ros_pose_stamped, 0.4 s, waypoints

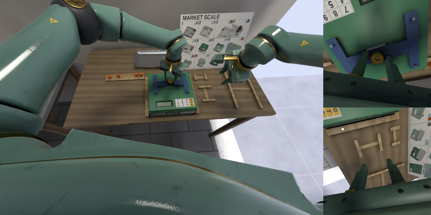R 515 -204 188, 34 3 -94, 91 26 33, 44. L 520 36 108, 1 0 -100, 28 96 1, 40. Base. Camera 122 12 570, 44 8 -90, 19 -98 0
right_pose: {position: {x: 0.5149, y: -0.2038, z: 0.1884}, orientation: {x: 0.598, y: 0.783, z: 0.117, w: 0.125}}
right_gripper: {position: 0.0438}
left_pose: {position: {x: 0.5203, y: 0.0364, z: 0.1080}, orientation: {x: 0.140, y: 0.990, z: 0.003, w: 0.006}}
left_gripper: {position: 0.0402}
base: {forward: 0.0000, left: 0.0000, turn_left: 0.000}

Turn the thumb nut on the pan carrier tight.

right_pose: {position: {x: 0.5153, y: -0.2047, z: 0.1880}, orientation: {x: 0.599, y: 0.783, z: 0.115, w: 0.123}}
left_pose: {position: {x: 0.5210, y: 0.0370, z: 0.1082}, orientation: {x: 0.045, y: 0.999, z: 0.006, w: 0.004}}
left_gripper: {position: 0.0401}
base: {forward: -0.0001, left: 0.0003, turn_left: -0.001}
